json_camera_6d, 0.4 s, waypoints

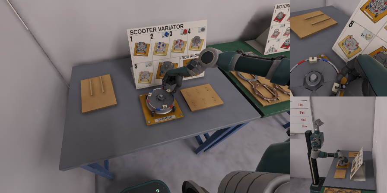R 113 -32 618, -24 82 52, -69 -52 51, 19, tips 15 24 124, 15 71 124, 6 43 72, -10 40 64, -22 39 58. Base. Camera 554, 0 -61 -80
{"arm": {"position": [0.113, -0.032, 0.618], "rotation": [-0.686, 0.231, -0.690, -0.686, -0.523, 0.506], "gripper": 0.019, "thumb": [0.015, 0.024, 0.124], "index": [0.015, 0.071, 0.124], "middle": [0.006, 0.043, 0.072], "ring": [-0.010, 0.040, 0.064], "little": [-0.022, 0.039, 0.058]}, "base": [0.000, 0.000, 0.000]}

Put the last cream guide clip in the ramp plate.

{"arm": {"position": [0.112, -0.042, 0.605], "rotation": [-0.685, 0.231, -0.691, -0.686, -0.524, 0.504], "gripper": 0.024, "thumb": [0.015, 0.019, 0.124], "index": [0.014, 0.079, 0.125], "middle": [0.006, 0.043, 0.075], "ring": [-0.010, 0.040, 0.066], "little": [-0.022, 0.039, 0.059]}, "base": [0.000, 0.000, 0.000]}
